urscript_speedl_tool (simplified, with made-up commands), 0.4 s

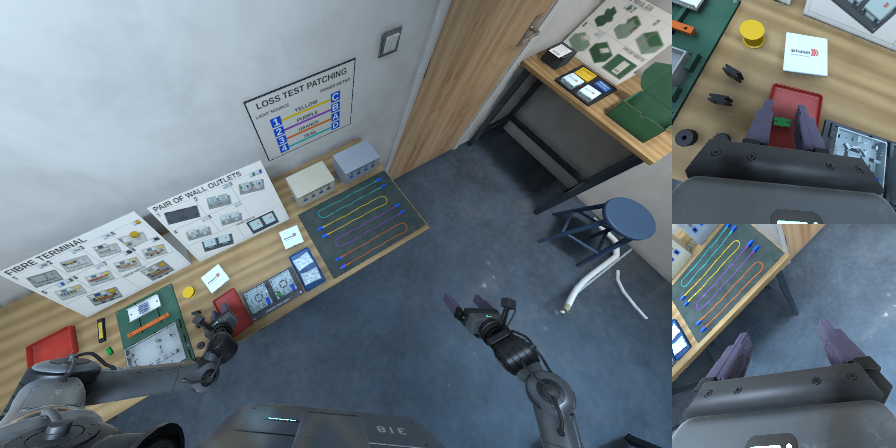R 401 773 44, -8 77 64, 99 14 -5, 94. L -437 939 14, -45 73 52, 76 2 65, 32. Base. Camera 994, 0 93 36, 100 0 0

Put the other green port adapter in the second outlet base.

right: speedl(in_tool([0.000, 0.000, 0.000, 0.00, 0.00, 0.00]), a=5)
right: rq_move(0)
left: speedl(in_tool([-0.002, 0.003, 0.002, 0.00, 0.00, 0.00]), a=5)
left: rq_move(167)
set_base([0.000, 0.000, 0.000])
